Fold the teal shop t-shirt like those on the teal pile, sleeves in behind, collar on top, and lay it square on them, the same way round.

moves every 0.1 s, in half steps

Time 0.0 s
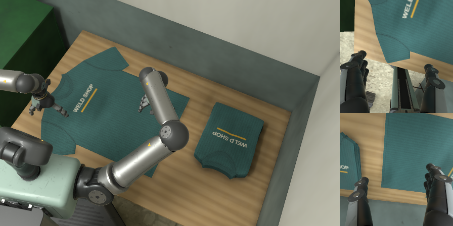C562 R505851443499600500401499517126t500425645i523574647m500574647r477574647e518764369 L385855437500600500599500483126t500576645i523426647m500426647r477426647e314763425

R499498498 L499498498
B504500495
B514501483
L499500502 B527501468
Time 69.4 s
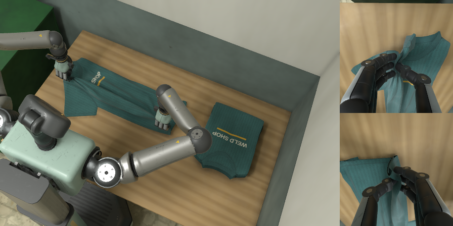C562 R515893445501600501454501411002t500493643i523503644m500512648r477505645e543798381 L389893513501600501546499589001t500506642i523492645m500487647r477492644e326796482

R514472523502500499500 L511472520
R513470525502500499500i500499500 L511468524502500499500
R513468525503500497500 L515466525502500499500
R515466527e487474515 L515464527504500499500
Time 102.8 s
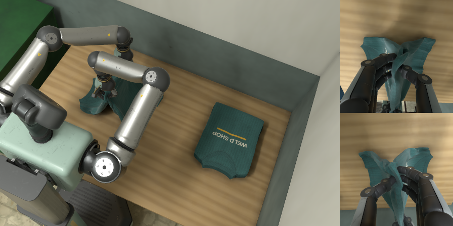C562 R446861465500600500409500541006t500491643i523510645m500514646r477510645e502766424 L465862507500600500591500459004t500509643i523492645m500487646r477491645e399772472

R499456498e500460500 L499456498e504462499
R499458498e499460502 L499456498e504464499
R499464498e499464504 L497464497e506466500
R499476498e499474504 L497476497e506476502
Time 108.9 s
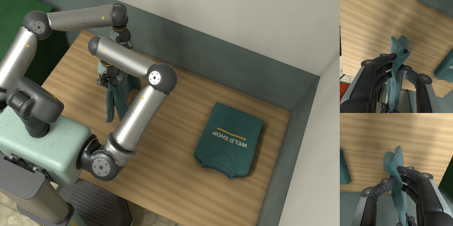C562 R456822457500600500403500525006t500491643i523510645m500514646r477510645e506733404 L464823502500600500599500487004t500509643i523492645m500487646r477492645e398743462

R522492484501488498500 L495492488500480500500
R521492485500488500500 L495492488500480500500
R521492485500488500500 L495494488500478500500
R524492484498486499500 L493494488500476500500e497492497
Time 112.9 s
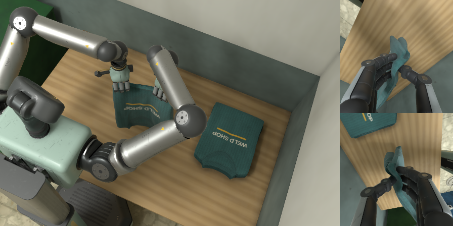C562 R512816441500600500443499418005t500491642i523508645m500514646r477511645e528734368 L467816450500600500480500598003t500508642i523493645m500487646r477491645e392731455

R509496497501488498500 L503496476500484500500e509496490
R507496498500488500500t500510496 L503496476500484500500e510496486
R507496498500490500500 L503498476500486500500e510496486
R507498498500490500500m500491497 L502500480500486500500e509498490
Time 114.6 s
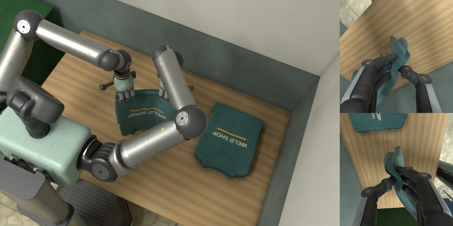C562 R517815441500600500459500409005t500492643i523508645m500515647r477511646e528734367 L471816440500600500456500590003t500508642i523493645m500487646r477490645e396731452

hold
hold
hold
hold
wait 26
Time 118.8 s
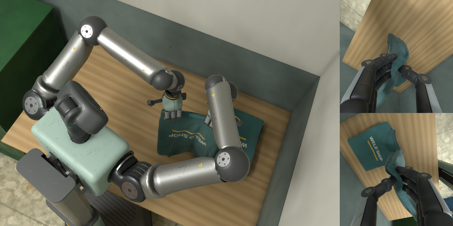C562 R567814406502600499438501422005t500492643i523507645m500515647r477511646e560734333 L522815417501600499481501598003t500508642i523493645m500487647r477491645e453731448

Li500504499 B520455454
B520453452
Rm500489496 B518457456
B514468467
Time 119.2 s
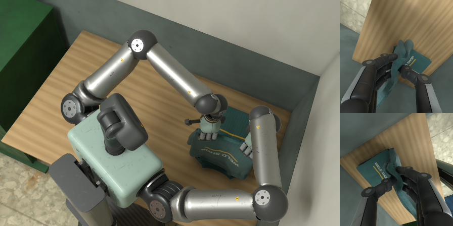C562 R599817378499600500427500432005t500492643i523507645m500515647r477511646e576734310 L556817396498600500495500600003t500508642i523494645m500487647r477491645e486731438

B508482481
hold
hold
hold
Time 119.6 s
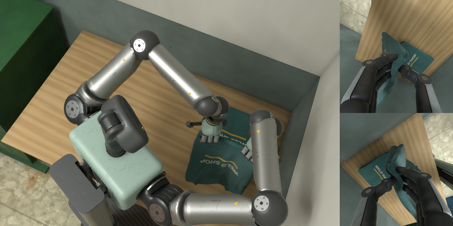C562 R597815377501600500426500433005t500492643i523507645m500515647r477511646e579733305 L555816395500600500497500600003t500508642i523494645m500487647r477491646e492731436

hold
hold
hold
hold
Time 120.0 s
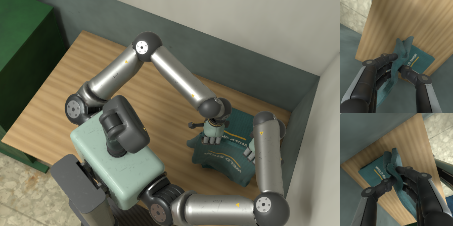C562 R600816375500600500426500433005t500492643i523507645m500515647r477511646e579734304 L557816394499600500497500600003t500508642i523494645m500487647r477491646e493731435

hold
hold
hold
L499500498
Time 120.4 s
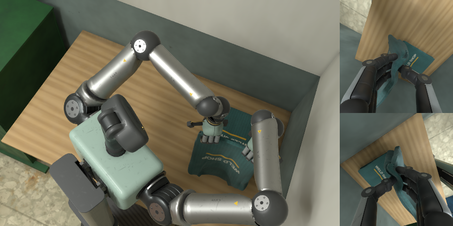C562 R599815376500600500426500433005t500492643i523507645m500515647r477511646e579734304 L556816395500600500497500600003t500508642i523494645m500487647r477490646e493731435

Lr500507498
hold
hold
hold
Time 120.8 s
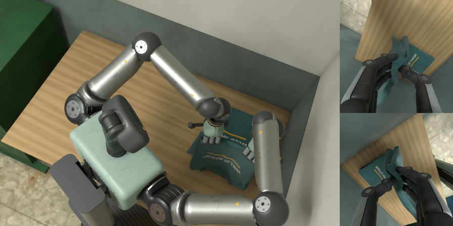C562 R599815376500600500426500433005t500492643i523507645m500515647r477511646e579734304 L557816394500600500497500600003t500508642i523494645m500487647r477491646e493731435

hold
hold
hold
hold
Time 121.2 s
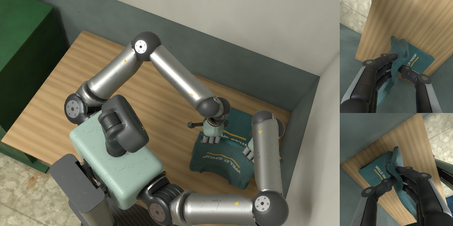C562 R599815376500600500426500433005t500492643i523507645m500515647r477511646e579734304 L557816394500600500497500600003t500508642i523494645m500487647r477491646e493731435

L496498501
hold
hold
hold
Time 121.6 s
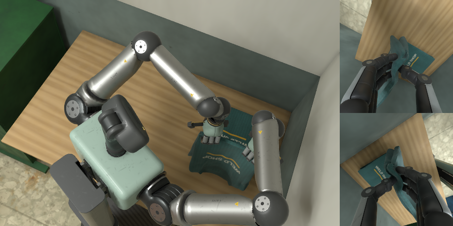C562 R599815376500600500426500433005t500492643i523507645m500515647r477511646e579734304 L556816394500600500497500600003t500508642i523494645m500487647r477491646e493731435

hold
hold
hold
hold
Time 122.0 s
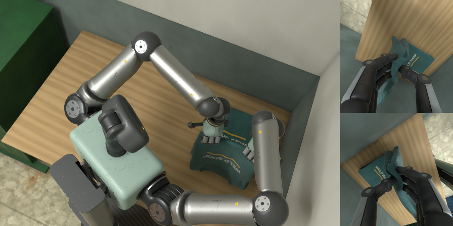C562 R599815376500600500426500433005t500492643i523507645m500515647r477511646e579734304 L557816394500600500497500600003t500508642i523494645m500487647r477491646e493731435

hold
hold
hold
hold
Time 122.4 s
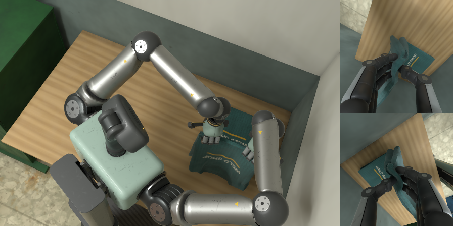C562 R599815376500600500426500433005t500492643i523507645m500515647r477511646e579734304 L556816394500600500497500600003t500508642i523494645m500487647r477491646e493731435

hold
hold
hold
hold
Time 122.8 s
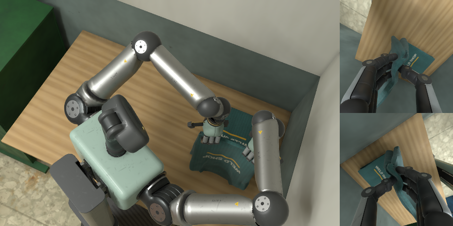C562 R599815376500600500426500433005t500492643i523507645m500515647r477511646e579734304 L556816394500600500497500600003t500508642i523494645m500487647r477491646e493731435

hold
hold
hold
hold
hold
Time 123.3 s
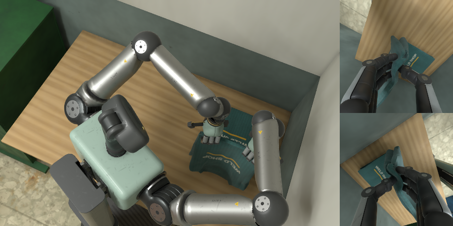C562 R599815376500600500426500433005t500492643i523507645m500515647r477511646e579734304 L556816394500600500497500600003t500508642i523494645m500487647r477491646e493731435

hold
hold
hold
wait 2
R493498494499500498500 L493498496501500498500
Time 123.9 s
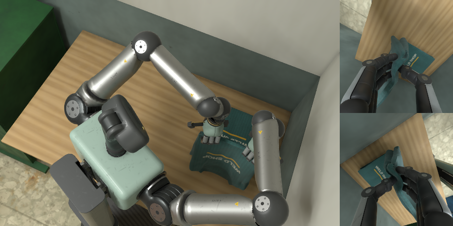C562 R599815376500600500426500433005t500492643i523507645m500515647r477511646e579734304 L556816394500600500497500600003t500508642i523494645m500487647r477491646e493731435

R491500489 L492498491499502496500
R490498484499502496500 L490498484497502495500
R489498482497500495500 L487498481497502495500
R489498480497498495500 L487498481497502495500
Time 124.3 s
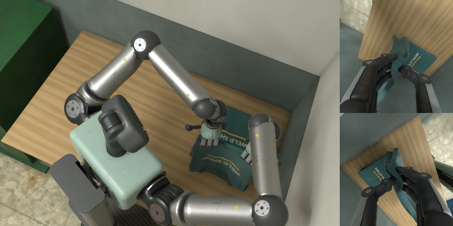C562 R598816373503600499426501433005t500492643i523507645m500515647r477511646e578734302 L555816391503600499498501600003t500508642i523494645m500487647r477491646e492731437

R489498480497500495500 L487498481497502495500
R490498484497500495500 L490498484499502496500
R491498489499500496500 L491498489499500496500
L493498494499500498500
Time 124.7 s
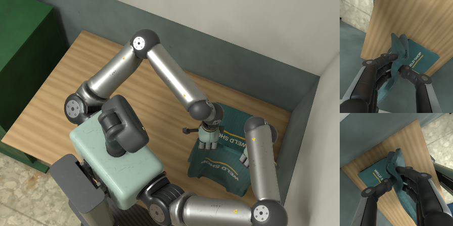C562 R596816369507600497426503433005t500492643i523507645m500515647r477511646e578734299 L554816387507600497499503600003t500508642i523494645m500487647r477491646e492731438

R497496497 L494498498
hold
hold
hold
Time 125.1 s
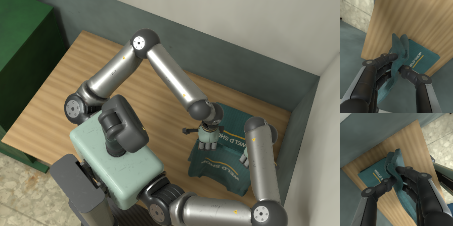C562 R596816369507600497426503433005t500492643i523507645m500515647r477511646e577734298 L554816387506600497499503600003t500508642i523494645m500487647r477491646e492731438

hold
hold
hold
R498500501 L496500501
